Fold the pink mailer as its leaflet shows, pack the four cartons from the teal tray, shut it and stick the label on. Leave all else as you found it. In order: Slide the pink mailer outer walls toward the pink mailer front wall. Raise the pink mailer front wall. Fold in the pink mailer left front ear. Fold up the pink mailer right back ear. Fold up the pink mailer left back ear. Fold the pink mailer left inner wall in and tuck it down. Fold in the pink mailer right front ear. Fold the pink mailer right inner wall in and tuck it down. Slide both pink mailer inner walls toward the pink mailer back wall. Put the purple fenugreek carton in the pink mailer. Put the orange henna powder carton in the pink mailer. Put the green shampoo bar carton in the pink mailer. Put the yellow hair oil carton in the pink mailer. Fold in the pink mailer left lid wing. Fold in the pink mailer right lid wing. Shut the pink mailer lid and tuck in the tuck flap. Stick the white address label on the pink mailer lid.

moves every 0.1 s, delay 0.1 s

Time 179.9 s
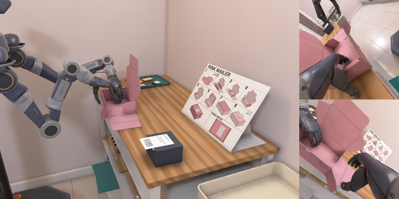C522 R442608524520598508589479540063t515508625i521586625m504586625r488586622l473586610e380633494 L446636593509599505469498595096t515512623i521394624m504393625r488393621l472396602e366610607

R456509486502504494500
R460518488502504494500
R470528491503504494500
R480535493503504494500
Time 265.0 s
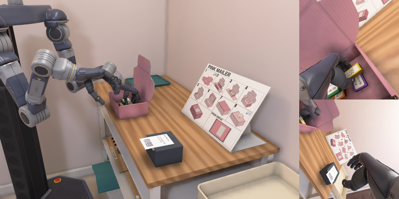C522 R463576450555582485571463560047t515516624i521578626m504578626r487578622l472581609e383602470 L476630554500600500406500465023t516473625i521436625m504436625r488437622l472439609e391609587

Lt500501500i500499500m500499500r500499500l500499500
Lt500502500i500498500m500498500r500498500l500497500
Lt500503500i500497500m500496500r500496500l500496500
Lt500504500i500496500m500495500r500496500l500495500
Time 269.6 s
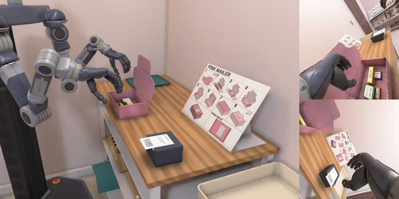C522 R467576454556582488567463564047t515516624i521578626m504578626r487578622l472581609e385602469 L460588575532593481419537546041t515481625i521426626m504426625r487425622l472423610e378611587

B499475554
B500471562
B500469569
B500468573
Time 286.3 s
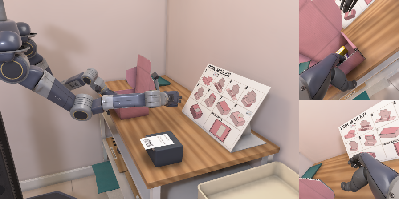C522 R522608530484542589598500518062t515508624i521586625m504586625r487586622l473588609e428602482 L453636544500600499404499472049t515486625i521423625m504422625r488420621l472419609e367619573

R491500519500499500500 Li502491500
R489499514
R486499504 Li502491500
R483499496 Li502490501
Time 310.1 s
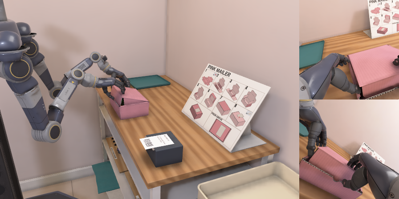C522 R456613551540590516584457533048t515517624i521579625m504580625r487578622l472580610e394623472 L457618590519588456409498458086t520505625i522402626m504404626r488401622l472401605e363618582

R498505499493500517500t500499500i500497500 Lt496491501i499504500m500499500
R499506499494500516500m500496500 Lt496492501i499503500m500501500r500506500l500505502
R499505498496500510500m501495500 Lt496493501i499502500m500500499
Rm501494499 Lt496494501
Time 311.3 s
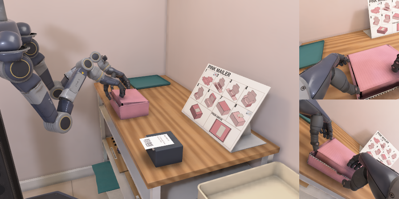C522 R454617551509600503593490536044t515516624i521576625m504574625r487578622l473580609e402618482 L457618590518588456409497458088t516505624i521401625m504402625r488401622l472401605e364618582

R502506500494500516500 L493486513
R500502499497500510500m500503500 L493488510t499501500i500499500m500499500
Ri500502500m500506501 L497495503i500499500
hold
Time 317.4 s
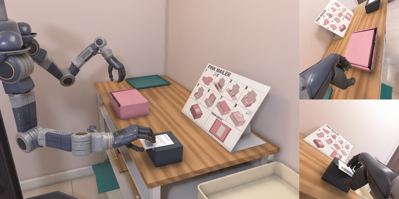C522 R496621443570567524564426522041t515519624i521575626m504575625r487576622l472578609e381625459 L449606595493600503409492540031t515476624i521431625m504430625r488430622l472427609e373603600

hold
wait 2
Rt500506500i500494500m500495500r500495500l500495500
hold
Ri500494500m500495500r500495500
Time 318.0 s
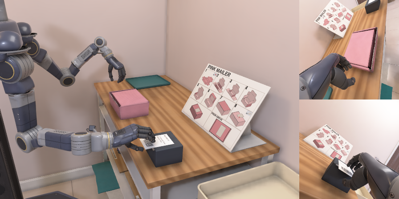C522 R496621443570567524564426522040t515519624i521574626m504574625r487575622l472577609e380625459 L449606595493600503409492540031t515476624i521431625m504430625r488430622l472427609e373603600

Rt500505500i500494500m500495500r500495500l500495500
Rt500504500i500494500m500495500r500495500l500495500
Rt500504500i500494500m500495500r500495500l500495500
Rt500504500i500494500m500495500r500495500l500495500
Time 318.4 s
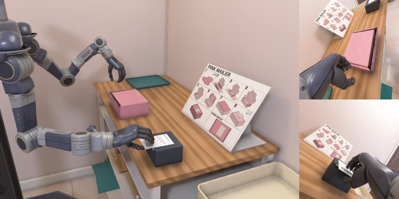C522 R496621443570567524564426521023t515527624i521564626m504566625r487567622l472569609e380625459 L449606595493600503409492540031t515476624i521431625m504430625r488430622l472427609e373603600

Rt500504500i500494500m500495500r500495500l500495500
Rt500504500i500493500m500495500r500495500l500495500
Rt500504500i500493500m500495500r500495500l500495500
Rt500505500i500493500m500495500r500495500l500495500
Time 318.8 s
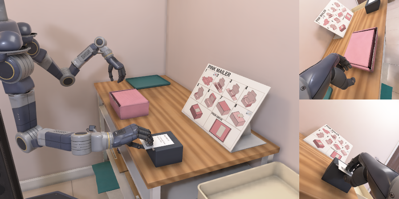C522 R496621443570567524564426521013t515531625i521557626m504560626r487561622l472563609e380625459 L449606595493600503409492540031t515476624i521431625m504430625r488430622l472427609e373603600

Rt500505500i500499499m500495500r500495500l500495500
Rt500506500m500494500r500495500l500494500
Rt500503499i500496498m500499499r500493500l500493500
Rt500509497i499490498m500497498r500491500l501492500
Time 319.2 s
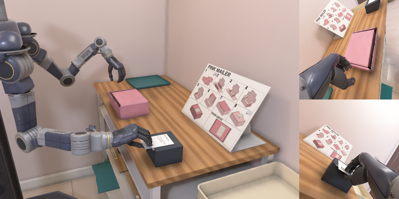C522 R496620443570567524563426521008t515533625i521556626m504557626r487556622l472558609e380625459 L449606595493600503409493540031t515476624i521431625m504430625r488430622l472427609e373603600

R500502500
Rm500498499r501498499
Rt501508498r501496498
hold
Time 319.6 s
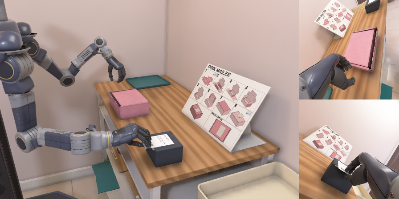C522 R496620443571566524563425522004t515535624i521553626m504554625r487551623l473550609e380625459 L449606595493600503409493540031t515476624i521431625m504430625r488430622l472427609e373603600

Rt501508498r500498499
Rt501510497i500492497m500499500r501497499
R500502499
R500499499t502511496i500491496m500499499
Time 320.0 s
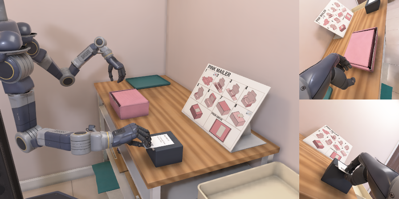C522 R496620443571566524563425521003t515536624i521553626m504555625r487551622l473550609e380625459 L449606595493600503409493540031t515476624i521431625m504430625r488430622l472427609e373603600

R500494500
R500488500t501511497i499488496m500497499r500496498l500499500
R498479499t501510497r500496498
R496468499t501511497
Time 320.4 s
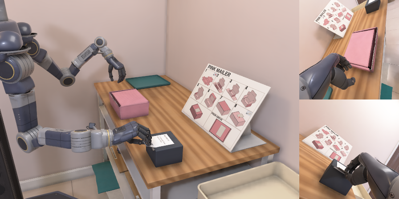C522 R496616443570567524564426522000t515540623i522550625m504553624r488549621l473549609e382625459 L450607595493600503409492540031t515476624i521431625m504430625r488430622l472427609e373603600

R495463501t501512496i498491496m500497499
R495464506500500499500t502513495i498491496m500496498
R495467516t502516494i498488495m500494497
R495470530t503516494i498487494
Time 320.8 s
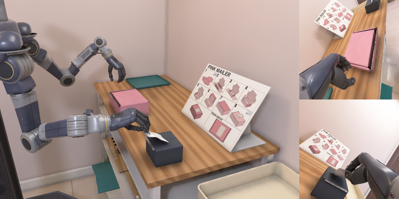C522 R495601445571567524563425521000t515540623i521550625m504553625r488547620l473549609e386625458 L449606595493600503409492540031t515476624i521431625m504430625r488430622l472427609e373603600

R494475541500499499500
R494483547t503518493i499485493m501493497
R495489549501500499500t505519492i502484493
R495493550501500498500
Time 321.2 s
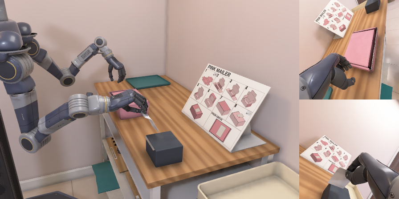C522 R493592464571566525563425522000t513540623i518550625m504552624r488547620l473549609e382625458 L449606595493600503409492540031t515476624i521431625m504430625r488430622l472427609e373603600

R495496550t505521491i500483492r500499500
R496499550500499499500
R496501550t503523490m501492496
R495501549501499499500i497482492r500499499
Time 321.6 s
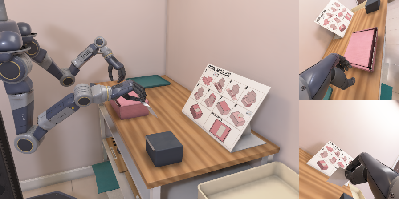C522 R491591486572565525561424522000t515540623i521549625m504552624r488546620l473549609e379625457 L449606595493600503409492540031t515476624i521431625m504430625r488430622l472427609e373603600

R494501549t504525488m500492495r500498499
R493501549i497480490m500491495
R491501549500500499500t505527487i497481491
R490502549
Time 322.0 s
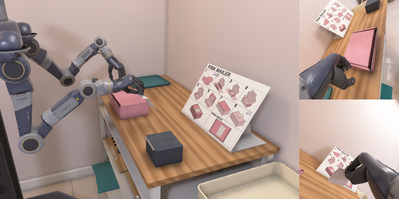C522 R489591509572564527560423522000t515540623i522549625m504552624r488544620l473549609e382625458 L449606595493600503409492540031t515476624i521431625m504430625r488430622l472427609e373603600

R490503548500499499500t505528486i497480490m500490494r501499500
R489502548t506529485i497479489m500490494
R488502548
R486503548501500499500t506531484i497478488
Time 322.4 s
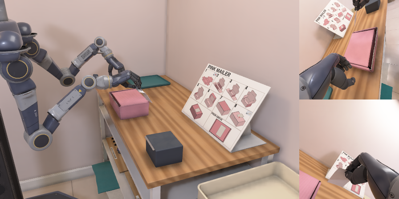C522 R485592528572563527559423523000t514541623i521549625m503551624r488544620l473549609e387625462 L449606595493600503409492540031t515476624i521431625m504430625r488430622l472427609e373603600

R485504546
R485503545501499499500t506532483i496477488m502489494
R486503538t506533482i496476487m502489493
R488502529
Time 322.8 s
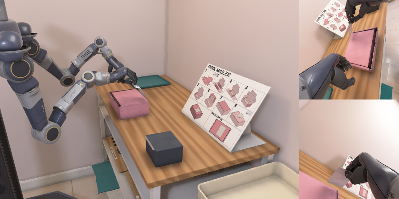C522 R478594552573562528558421522000t515541623i522549625m501551624r489543620l473549609e393623472 L449606595493600503409493540031t515476624i521431625m504430625r488430622l472427609e373603600

R492501519t506534481i496474486m504488493r500499500
R496501509t506535480
R498500503
hold
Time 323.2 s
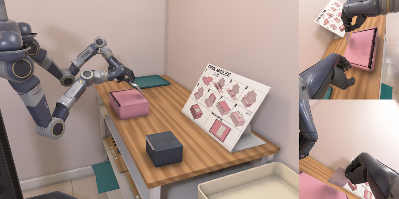C522 R475595560573562528558421522000t515541623i521549625m501551624r489543620l473549609e394622475 L449606595493600503409493540031t515476624i521431625m504430625r488430622l472427609e373603600

hold
Rm504487492r500499499
hold
hold
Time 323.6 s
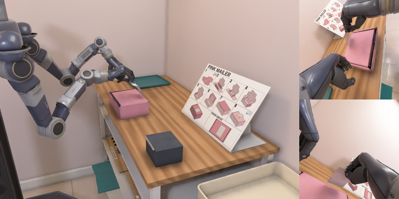C522 R475595560573562528558422522000t515541623i521549625m502551624r489542619l473549609e394622476 L449606595493600503409493540031t515476624i521431625m504430625r488430622l472427609e373603600

hold
R500500498
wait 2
R499499498t506534481i496474485m503486491
hold
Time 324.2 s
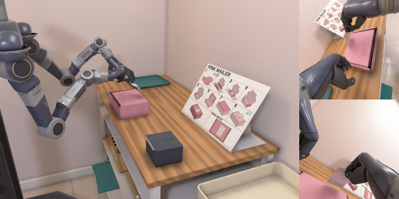C522 R475595559573562528558422522000t515541623i521549625m503551624r489542619l473549609e394622475 L449606595493600503409493540031t515476624i521431625m504430625r488430622l472427609e373603600

R499500498500499500500
R500501497502496500500
R500503496505494501500
R499509496504495500500
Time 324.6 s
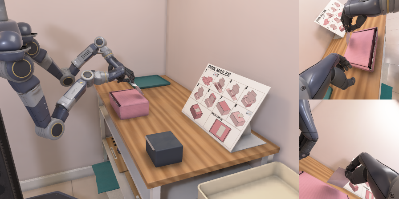C522 R475596559571562534557421522000t515541623i522549625m505551624r489542619l473549609e393623473 L449606595493600503409493540031t515476624i521431625m504430625r488430622l472427609e373603600

R497513497
R493513497501500498500
R490512496501500498500 L501499497500501500500
R489511495501500498500 L510499488499503500500
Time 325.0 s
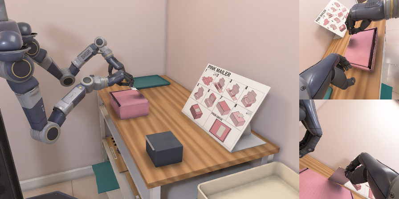C522 R473602558572559537555420522000t515541623i522549625m505551624r489542619l473549609e389624468 L450606595493600503409493541031t515476624i521431625m504430625r488430622l472427609e373603600

R490511494501500498500 L520499478498506501500
R491511495501500498500 L527499471499507502500
R491511495501500498500 L532499467499507502500
R491511496501500497500 L533500465498507502500
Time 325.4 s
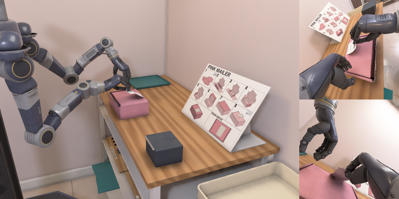C522 R469606556574556537553418521000t515541623i522549625m505551624r489542619l473549609e386625463 L461606583490600501414491550031t515476624i521430625m504430625r488430622l472427609e383598597

R491511496 L532502464498507502500
R492511496501500498500 L530506465498507502500
R493512497501500498500 L527510468498507501500
R494512497501500498500 L519516475498507501500
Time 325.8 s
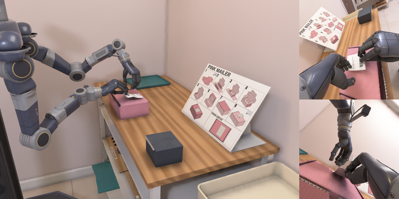C522 R466612555576553538550415520000t515541623i522549625m505551624r489542619l473549609e383625460 L475609568487599499420490559031t515476624i521430625m504430625r488430622l472427609e395592591

R494511497501500498500 L511519483499507501500
R496506498 L504517492
Rt506533482i496473485 L500513498499501500500
L499510500
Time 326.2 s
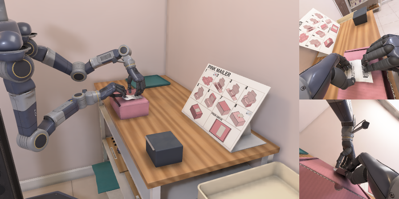C522 R464614554577551539548414519000t515541623i522549625m505551623r488543619l473549609e382625458 L478617564485599499424489564031t515476624i521430625m504430625r488430622l472427609e397592588

L499508500
Le498501503
L498506501501500501500m500497502r499499500
Li500498501r499498500
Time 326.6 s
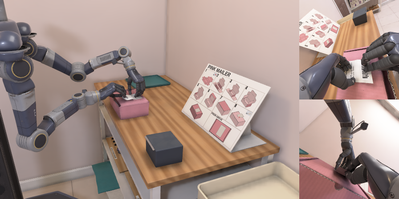C522 R464614554577551539548414519000t515541623i521549625m505551623r488543619l473549609e382626458 L478617563486599498424491565029t515476624i521432625m504432624r488431621l472427609e396592589

Rr501497499 Li501497501
R501501499t504526488i497479490m500490494r501498499 Lm500496503
R501499499t501509497i499493497m500496498r500499500
R501498499t500499500i500501500m500501500r500501500l500501500 Lm500495503
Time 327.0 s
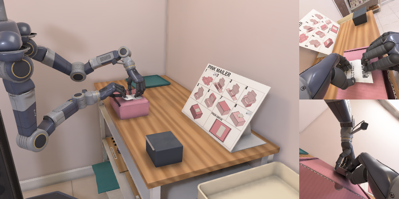C522 R464614554576551539548414519000t515540624i521549625m504551623r489543619l473549609e382626458 L478617563487599498424491565030t515476624i521432625m504432624r487429622l472427609e396592589

R501498499t500498500i500502501m500502500r499503500l500503500 Li500496501r500501500
Rt500497500i500503501m500504500r500504500l500504500 Li500498500m500494503
Rt500496500i500504500m501504500r499505500l500505500 Lm499493503
Rt499488500i500515500m500511501r499517502l499515500
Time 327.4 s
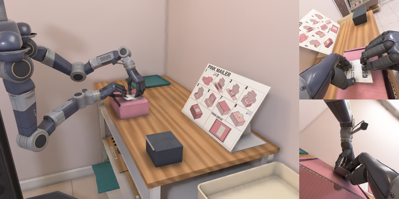C522 R464614554576552538548414519002t516537624i521553626m505555623r488546619l473553609e382626458 L478617563487599499424491565031t515476624i521429626m504432624r487430621l472427609e396592589

Rt499487500i500513500r500514501l499512500 Li499499500m499492503
Rt499488500m499507501l500508500 Li499500500
R499500501t499492500i500503499r500507501l500505500 Lm499491503
R499500501m500501501
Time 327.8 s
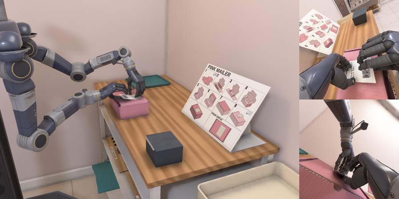C522 R465614554577552538548414519026t515524624i521565626m504564625r488561621l472564609e382626458 L478617563487599499424491565031t515476624i521429626m504432624r487430621l472427609e396592589

Rl500503500 Li500501500m499490504
Rt500500501r500502500
Rt500501501 Lm499489504
Rt501503501
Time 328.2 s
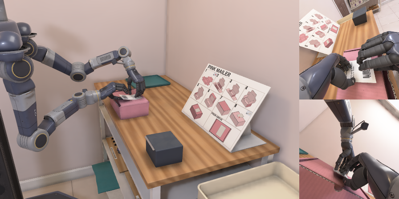C522 R465614555577552538548414519028t514522624i521564626m504564625r488565622l472567609e382626458 L478617563487599499424491565031t515476624i521430626m504432625r487430621l472427609e396592589

Rt501504500 Lm500488504
R499499500t501504500
R497498499t501503500
R494497497t501503500 Lm499487504
